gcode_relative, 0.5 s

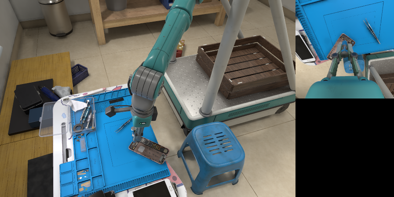R 770 506 78, 15 -3 -99, -15 -99 1, 14. Camera 859 895 673, -21 -66 -72, -95 30 1

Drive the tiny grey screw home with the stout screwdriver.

G91 G1 X1.9 Y3.2 Z0.0 A0.1 B-0.1 C-21.3 S5.1
